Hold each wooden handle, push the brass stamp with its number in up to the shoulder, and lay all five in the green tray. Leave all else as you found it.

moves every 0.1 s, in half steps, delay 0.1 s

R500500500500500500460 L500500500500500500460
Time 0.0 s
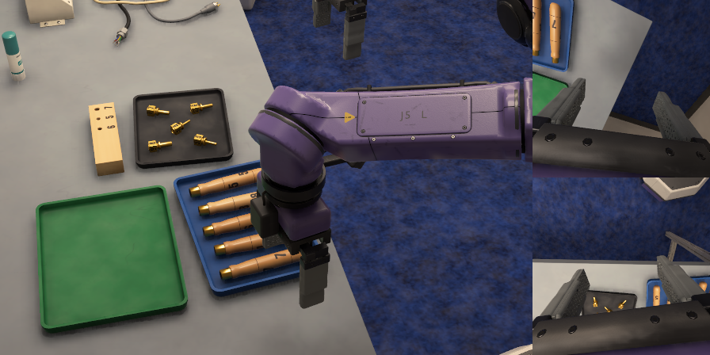C542 R526703555500600500542500409094e586609510 L506701428500600500542500409094e588637415

R494504487500500500460 L500500500500500500460
R483512468500502500460 L500500500500500500460
R468524439500504500475e492502497 L500500500500500500488
R453536413
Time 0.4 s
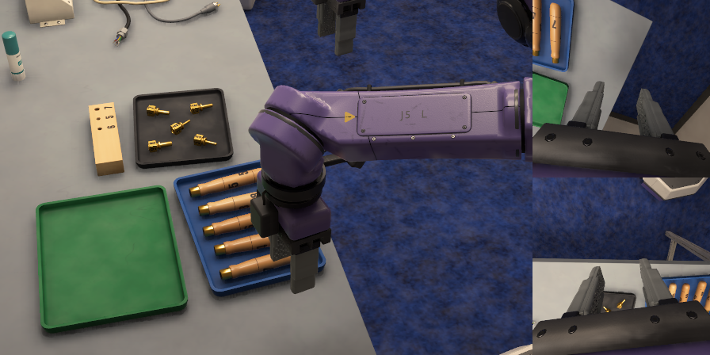C542 R525703553500600500541500409037e586609510 L506701428500600500542500409042e588637415

R443544392500506500500
R437548379500506500500e467512493
R433550371500508500500e458510502
R432552369e452510512
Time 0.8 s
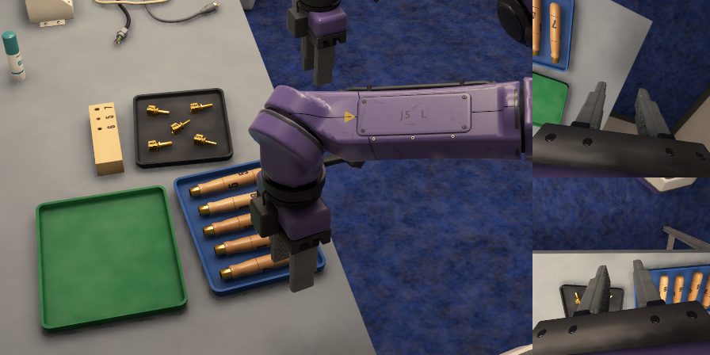C542 R516710537500600501539501408034e582611508 L506701428500600500542500409042e588637415

R431550370499506502500e444516507
R431552370496506502500e437522502
R429550369496508502500e432530499
R430552368497508501500e431538489
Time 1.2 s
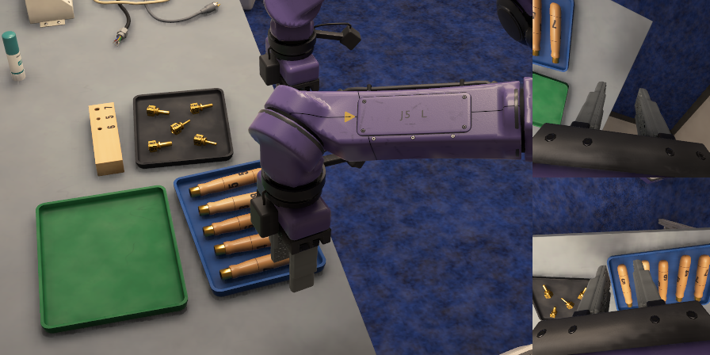C542 R506718518501600501535501407034e575613508 L506701428500600500542500409042e588637415

R430552368499508502500e429546485
R430552368499508502500e430556476
R431550370e431564470
R432550373499506502500e431570470
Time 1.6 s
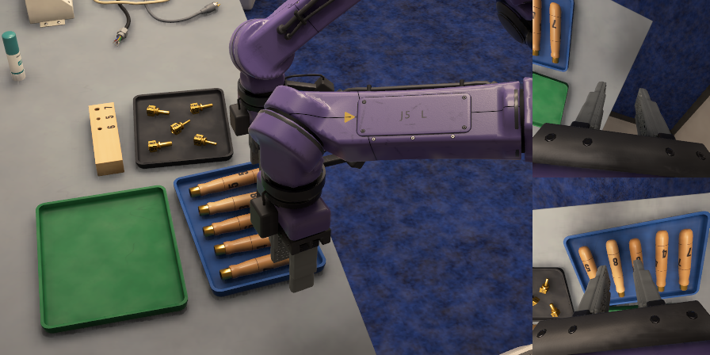C542 R496725498501600501532501405034e564619506 L506701428500600500542500409042e588637415

R438546385499506502500e440570471
R448540403499506502500e451566473
R463528429e466550478
Re483530486
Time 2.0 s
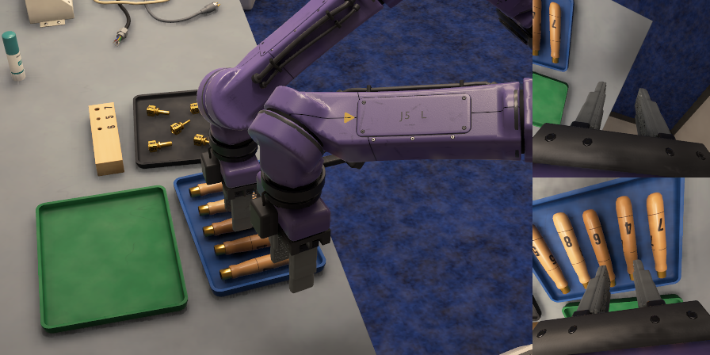C542 R486732481501600501529501404034e554630501 L506702428500600500542500409042e588637415

hold
hold
hold
hold
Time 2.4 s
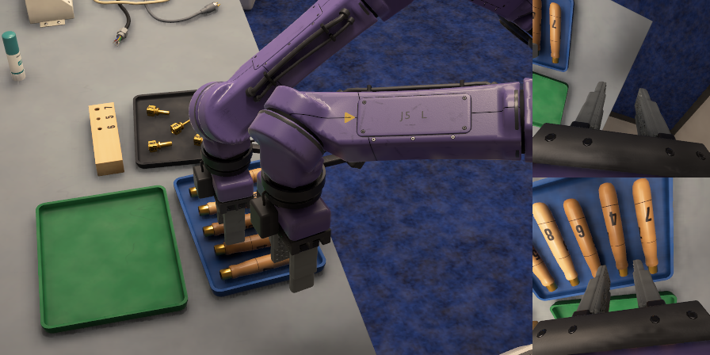C542 R485734477500600500528500404034e552634500 L506701428500600500542500409042e588638415

R498512499 L496502507505500503500
R500524500 L493504515513500506500
R499540502 L488508526524500511500
R499550502500502500500 L483512534532500513500
R499550502 L479516541537500517500
